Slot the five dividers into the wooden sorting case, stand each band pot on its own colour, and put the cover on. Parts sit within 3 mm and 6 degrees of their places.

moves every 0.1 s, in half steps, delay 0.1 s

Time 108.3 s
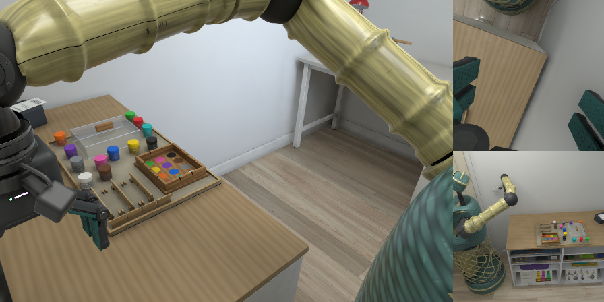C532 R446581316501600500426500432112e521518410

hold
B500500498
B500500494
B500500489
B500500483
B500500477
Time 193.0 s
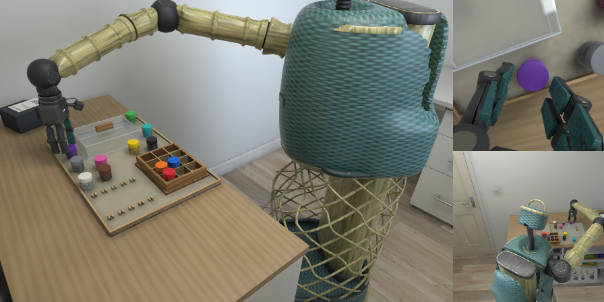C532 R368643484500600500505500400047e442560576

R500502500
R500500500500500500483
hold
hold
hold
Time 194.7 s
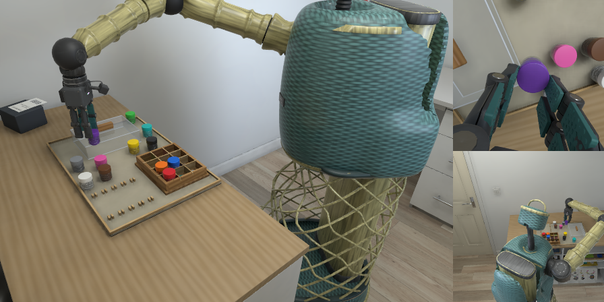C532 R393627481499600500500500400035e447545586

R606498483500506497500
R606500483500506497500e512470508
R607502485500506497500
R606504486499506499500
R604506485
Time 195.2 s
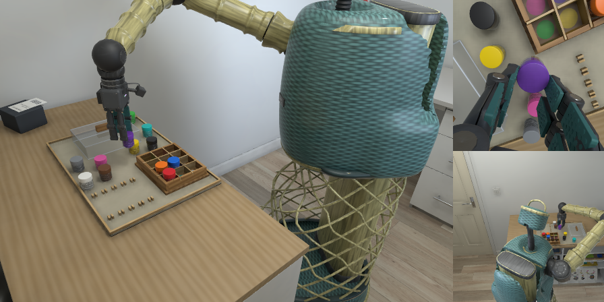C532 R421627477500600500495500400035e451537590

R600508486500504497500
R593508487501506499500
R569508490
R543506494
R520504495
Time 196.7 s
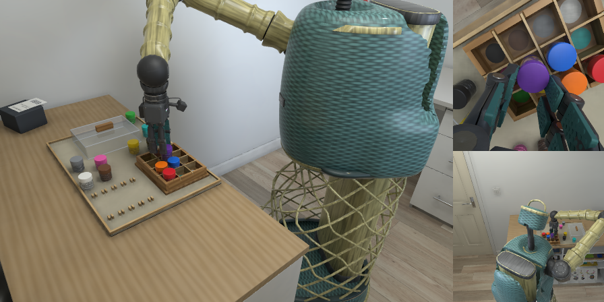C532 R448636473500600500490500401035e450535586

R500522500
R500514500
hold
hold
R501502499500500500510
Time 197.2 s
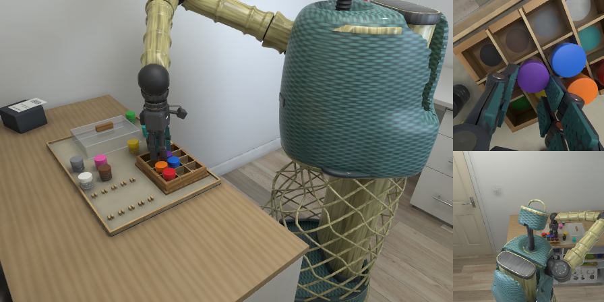C532 R448641474500600500490500401035e449538585

R501502499500500500508
hold
hold
R500496500
R500482500
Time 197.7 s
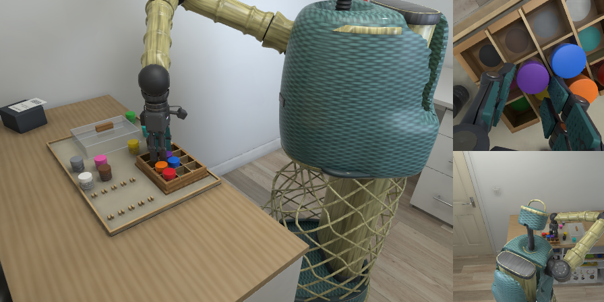C532 R448642473500600500490500401043e449538585

R496468504500498500500
R471464518500484500500
R440470535500468500508
R418482549500456500500
R408494556500450500500
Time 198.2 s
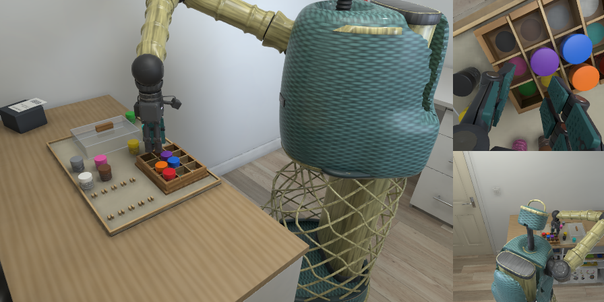C532 R442635477500600500502500400048e451537591

R406504557503448500500
R412512552501452501500
R436516536501466501500
R463518522501480501500
R484512509501490501500
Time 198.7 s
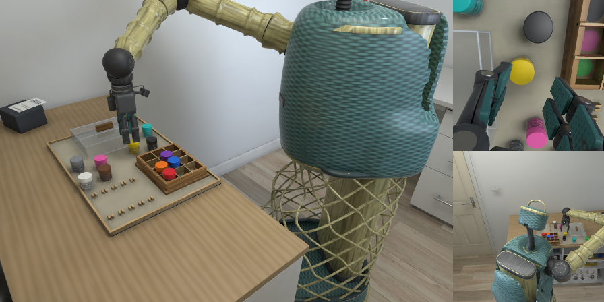C532 R419636491501600500543499410052e451545602

hold
hold
hold
hold
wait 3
R501512499
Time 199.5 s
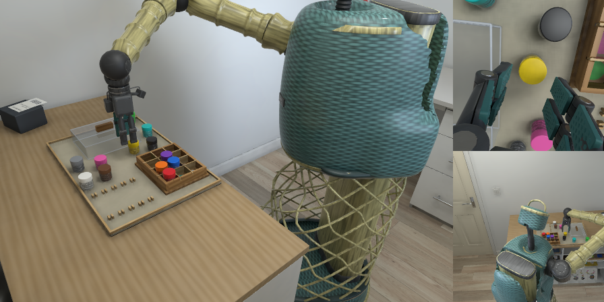C532 R417638492500600500547500412052e451546602

R501524499
R501528499
R501522499
R501514501
R501506501500500500479
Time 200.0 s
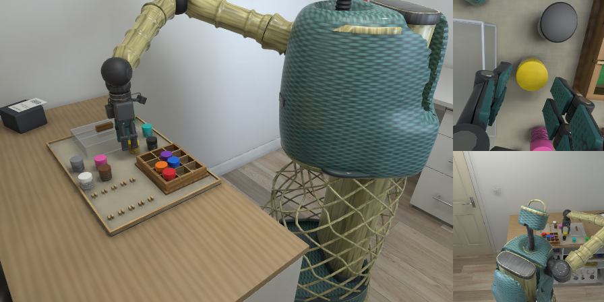C532 R417643492500600500547500412052e450548602

hold
hold
hold
R500498500
R500484500
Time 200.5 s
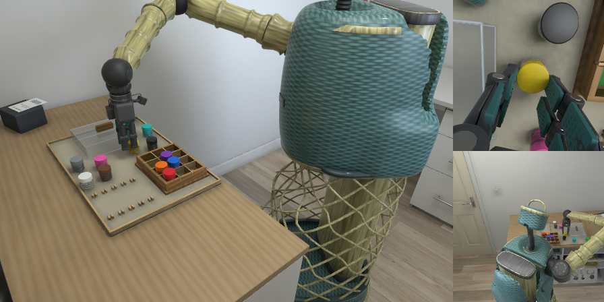C532 R418644492500600500547500412036e450549602

R503466495500502500500
R518442478500512500490
R536430460500526500500
R553440439500540500500
R569466425500550500500
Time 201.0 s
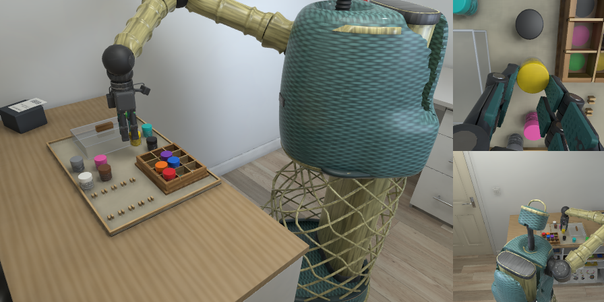C532 R422631486500600500534500406035e451542600

R573488419500552500500
R568498423499550499500
R552502441499538499500
R532506464499524499500
R515504484499512499500
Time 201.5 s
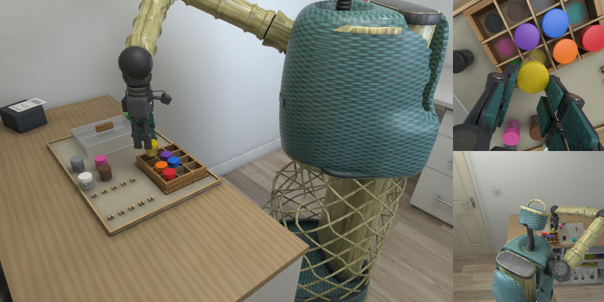C532 R439628468500600501493501400035e451533582

R504502496
hold
hold
R500514500
R500528500
R501538499
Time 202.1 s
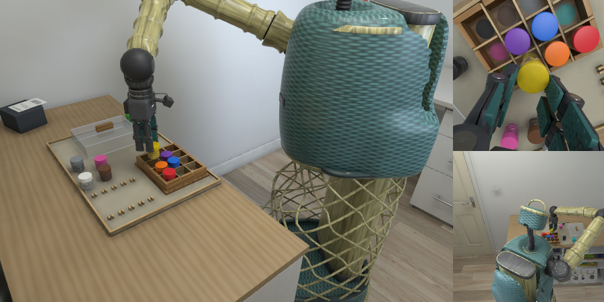C532 R440630467500600500490500401035e450533580

R501540499
R499536499
R500530500
R500522500
R500514500
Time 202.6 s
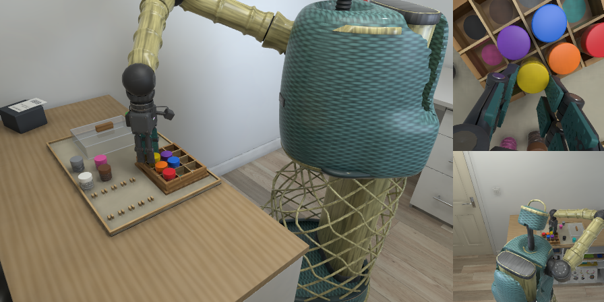C532 R440640466500600500490500401035e448538578

hold
hold
R500500500499500501510
R500500500500500500508
hold
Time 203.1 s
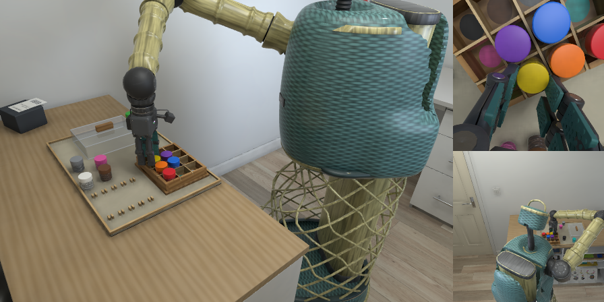C532 R440641467500600500490500401036e448539578

hold
R501498499
R500484500
R494470500500504500500
R462464502500514500500
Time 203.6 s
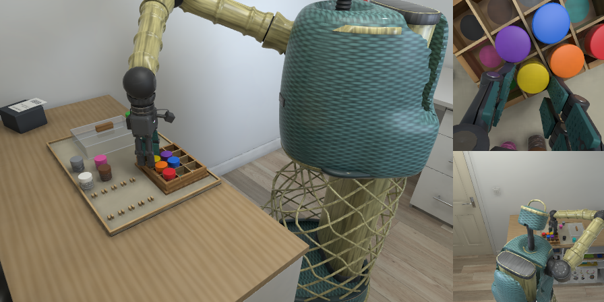C532 R440640467500600500490500401043e448538578

R427470506500526500508
R403480506500534500500
R395490505500536500500
R393496507500538500500
R393498507499538501500
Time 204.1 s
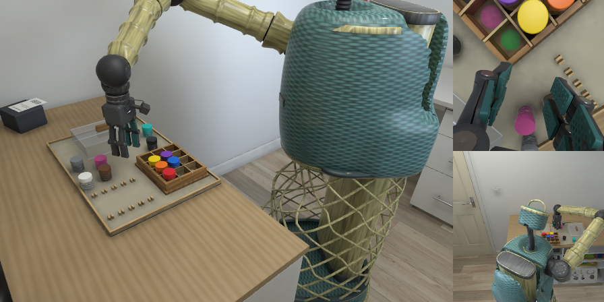C532 R421634468501600500467500406051e448538578

R392502505499538501500
R392504505500538503500
R396510507501536501500
R403516506501534501500
R429518504500526503500
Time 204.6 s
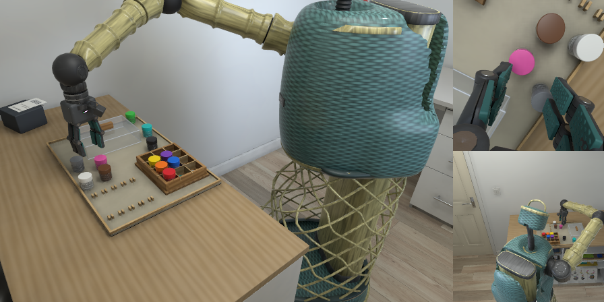C532 R392634470501600500436501423051e446544572

R459518502500514503500
R482510500500506503500
hold
hold
hold
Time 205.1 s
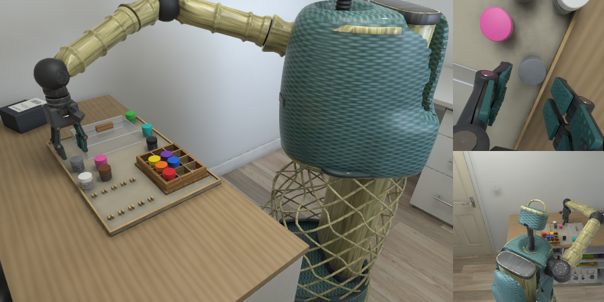C532 R381638470500600500427500432051e444548568

R500512500
R500524500
R500526500
R501520499
R501512499
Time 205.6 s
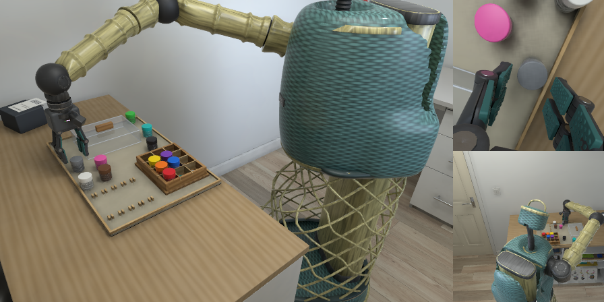C532 R381642470500600500427500432051e444550567

R500506500
hold
R500500500500500500479
hold
hold
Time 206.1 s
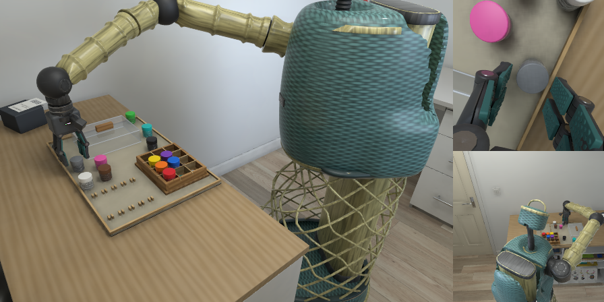C532 R381644470500600500427500432049e444551567

hold
R500498500
R501486499
R504468499500502500490
R523446501500506500500
R545434503500512500500
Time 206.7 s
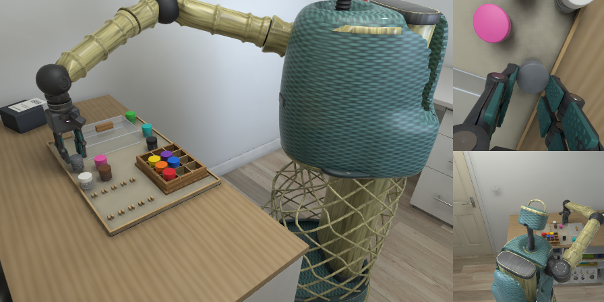C532 R381641470500600500427500432036e444550568

R572440505500520500500
R590456505499526499500
R602472506500528497500
R606480507500530497500
R609488505500530497500
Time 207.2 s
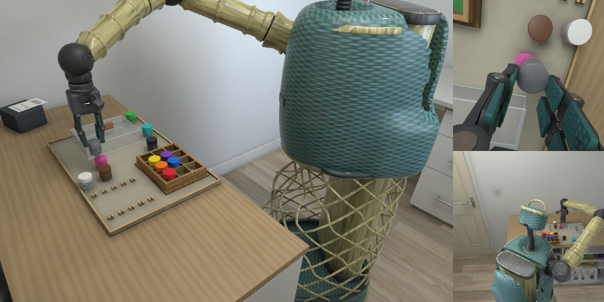C532 R401627471499600500415499447035e449535577

R609492505500530497500
R609496508500530497500e525450513
R607498506500530497500e525450510
R609498505501530499500
R607500506501530499500
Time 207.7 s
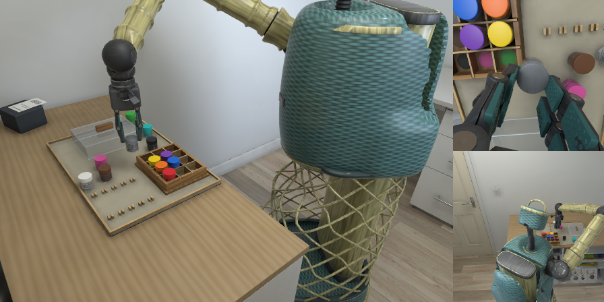C532 R429625473499600500404499473035e456522582

R607504506499530499500
R607506506499530499500
R604508506500530497500
R596510505500528497500
R568514504500520497500
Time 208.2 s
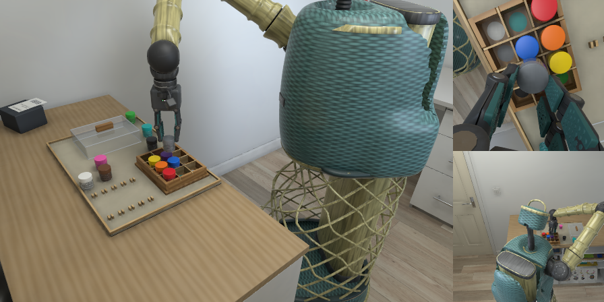C532 R458626475499600500400499500035e462510580

R540514502499510499500
R517510501500504500500
hold
hold
hold
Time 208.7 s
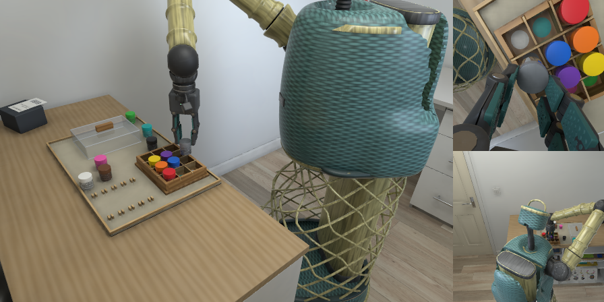C532 R468629476500600500401500510035e464507578

hold
hold
R500514497
R499530499
R499540499
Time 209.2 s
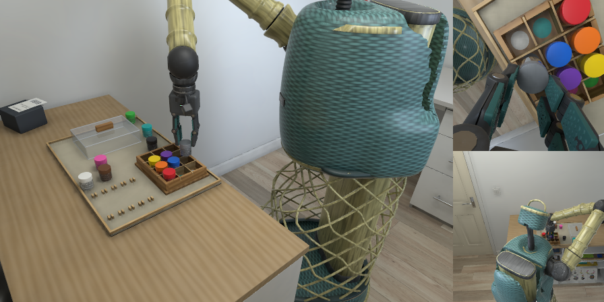C532 R468631475500600500400500510035e464507577

R500538500
R501536499
R500532500
R500522500
R500512500
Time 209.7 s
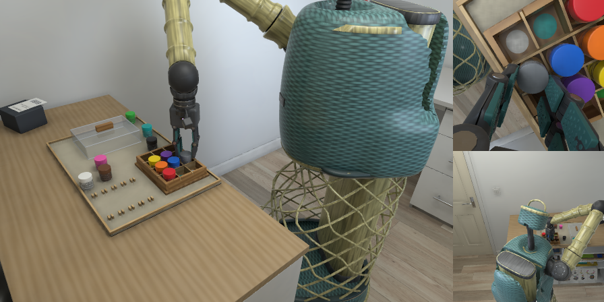C532 R468640475500600500400500510035e460512573

hold
hold
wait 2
R501502499500500500510
R501502499500500500507
hold
